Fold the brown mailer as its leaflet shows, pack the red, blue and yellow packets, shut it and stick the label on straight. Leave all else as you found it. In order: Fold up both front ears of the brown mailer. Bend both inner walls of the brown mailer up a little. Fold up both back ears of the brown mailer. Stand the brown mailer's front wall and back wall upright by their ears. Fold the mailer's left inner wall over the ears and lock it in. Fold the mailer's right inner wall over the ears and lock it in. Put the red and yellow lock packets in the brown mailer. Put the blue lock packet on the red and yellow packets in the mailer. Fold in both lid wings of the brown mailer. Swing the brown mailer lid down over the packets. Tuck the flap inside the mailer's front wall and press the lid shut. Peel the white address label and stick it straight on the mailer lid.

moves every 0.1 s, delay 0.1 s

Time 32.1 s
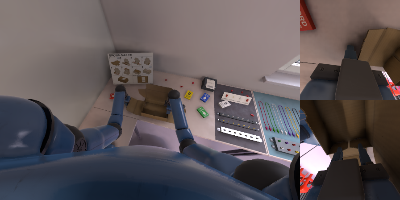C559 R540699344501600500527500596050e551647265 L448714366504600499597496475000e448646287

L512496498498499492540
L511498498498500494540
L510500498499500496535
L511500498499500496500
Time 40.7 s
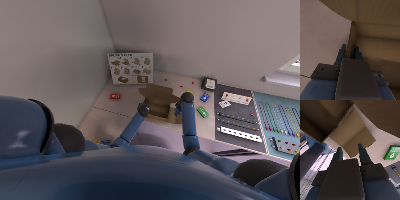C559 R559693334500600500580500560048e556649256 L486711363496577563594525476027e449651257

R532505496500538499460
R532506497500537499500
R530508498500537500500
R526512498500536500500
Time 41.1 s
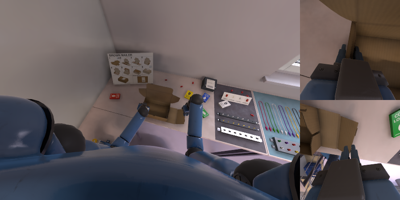C559 R574695332500600500600500507006e558649255 L486711362496577563594525476027e449651257

R519526499500526499500
R513540500500514499500
R505541500
R498534501500501500500
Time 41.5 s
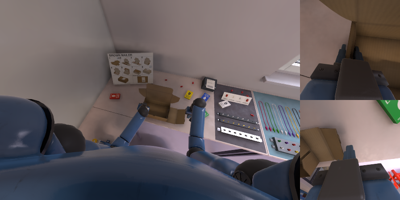C559 R581708332500600500597500474000e560649255 L486711362496577563594525476027e449651257

R491518503501500504500
R486504504502500507540
R486497504503500508540
R487496503503500508540
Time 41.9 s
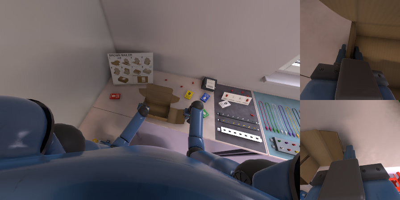C559 R577714333493600501596507474000e560649255 L486711362496577563594525476027e449651257

R489498503502500506538
R490500503501499504500
R490500503500499504500
R490498503501500504500
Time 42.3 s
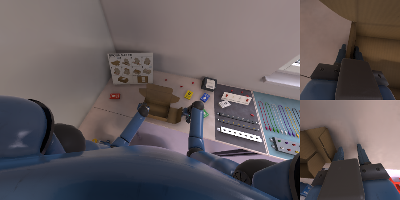C559 R572713334485599504595516475044e560649255 L486711363496577564594525476027e449651257

R490488503501500505500
R489478503501500507500
R487473505503500509500
R483473506503500512500
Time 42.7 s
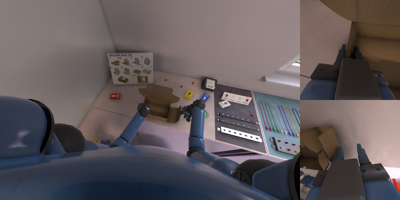C559 R568707335475597506593525475044e560649255 L486711363496577564594525476027e449651257

R477475506503500513500
R472478508504500513500
R467483509503500513500
R465488510503500512500
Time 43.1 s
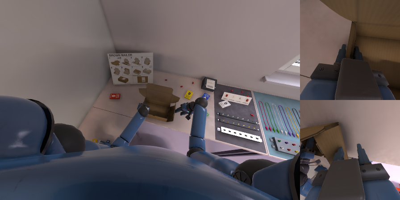C559 R557696338458590512587544477044e560649255 L486711363496577564594525476027e449651257

R462494511503500512500
R462499510503500510500
R471505508501500503500
R482511505498500495500
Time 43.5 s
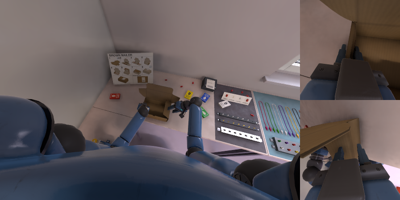C559 R541694342445582515579557479044e559649255 L486711363496577564594525476027e449651257

R490514503496500487500
R494515502496500482500
R496515503499502476500
R499516505504503471500
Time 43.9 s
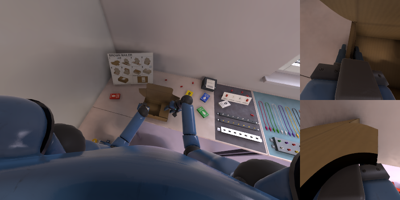C559 R537700344464593511589538476044e556649257 L486711363496577564594525476027e449651257

R502516507510503469500
R505515509514503470500 L498505500
R514510511517501473500
R521506514519499475500
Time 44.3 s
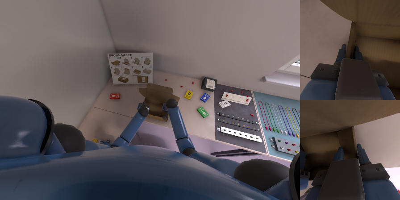C559 R538706347508596527597500474044e552650254 L486711363496577564594525476027e450651257

R518505513520497476500
R509505511519496479478
R505504506512497487500 L498505500
R503503502504499495500
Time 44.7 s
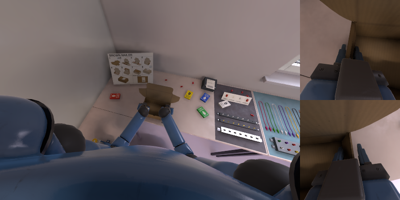C559 R544707352534578553594476475044e552650248 L486711363495577564594525476027e450651258

hold
hold
hold
hold
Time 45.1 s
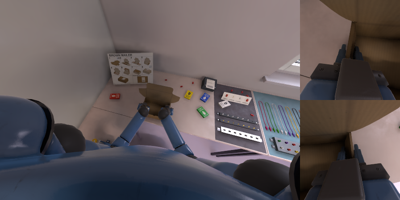C559 R543708352534576555594476475026e552651246 L486711363495577564594525476027e449651257

hold
R502501501499501498495
hold
hold
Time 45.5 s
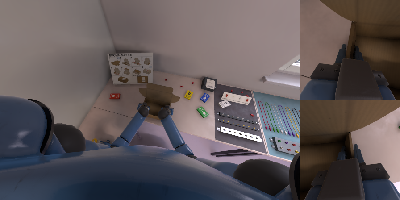C559 R544708352534576555594476475025e552651246 L486711363495577564594525476027e449651258

hold
hold
R501501500499501498507
hold
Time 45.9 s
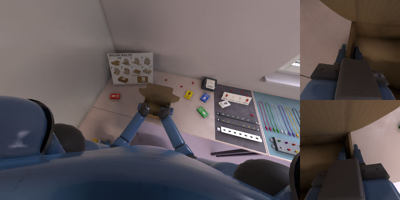C559 R544708352534576555594476475024e552651246 L486711363495577564594525476027e449651258

hold
hold
hold
hold
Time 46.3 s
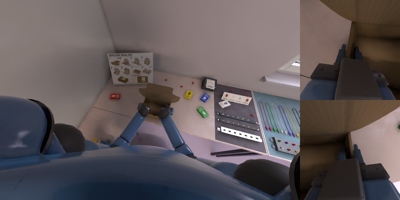C559 R544708352535576554594475475024e552651246 L486711363495577564594525476027e449651257

hold
R500509501
R501515501
R501519500
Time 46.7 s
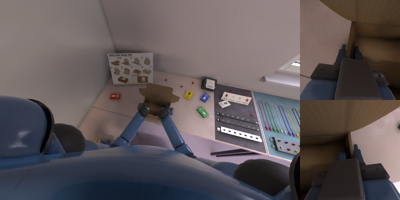C559 R544708352535576555593475475025e552651247 L486711363495577564594525476027e449651258

R501520500
R500518500
R500515500
R500509500
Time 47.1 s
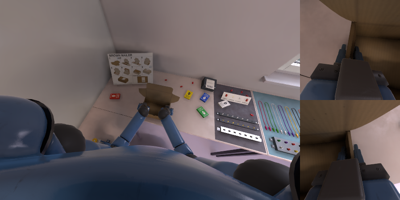C559 R544710353534577554594475475025e552650248 L486711364495577564594525477027e449651259

R500504501
R500502501
R499503501
R499506501
